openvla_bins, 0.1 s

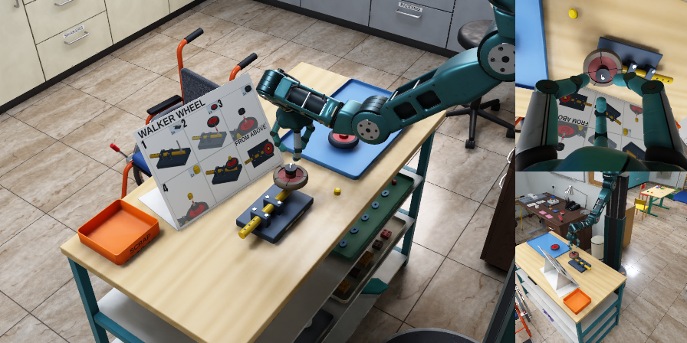R 98 -60 1645, 3 76 65, -79 41 -45, 42, tips 0 -29 152, 25 15 152, -25 14 152. Base. Camera 1201, -2 -76 -64

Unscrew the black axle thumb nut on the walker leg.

127 134 132 128 138 136 73 128 128 128 128 128 128 128 128 128 128 128 128
